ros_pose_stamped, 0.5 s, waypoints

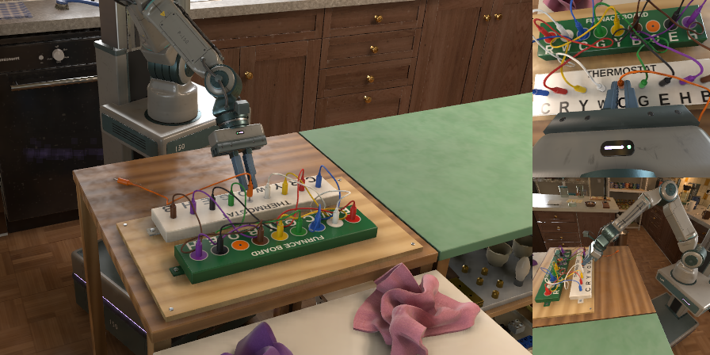R 633 -263 73, 60 -22 -77, -35 -94 0, 10. Base. Camera 1477 -1138 770, -59 65 -49, 72 69 5
pose: {position: {x: 0.6326, y: -0.2633, z: 0.0734}, orientation: {x: 0.925, y: -0.165, z: 0.336, w: 0.061}}
gripper: {position: 0.0105}
base: {forward: 0.0000, left: 0.0000, turn_left: 0.000}

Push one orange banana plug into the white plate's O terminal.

pose: {position: {x: 0.6323, y: -0.2637, z: 0.0602}, orientation: {x: 0.925, y: -0.165, z: 0.336, w: 0.062}}
gripper: {position: 0.0000}
